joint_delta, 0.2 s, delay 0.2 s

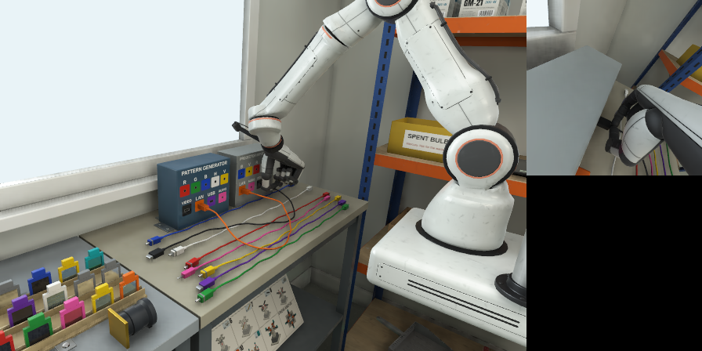R joints -4 29 111 -69 59 124, 612 -101 41, 16 -2 -99, -6 -100 1, 0, tips 25 55 154, 27 76 156, 9 64 89, -15 60 80, -31 59 72. Torso joints 486. Base. Camera 6 783 427, 56 -77 -30, -79 -60 6

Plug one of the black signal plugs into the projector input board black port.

R501508486501502495500t501503499i500497498m500499503r500500502l501499502 B500500500
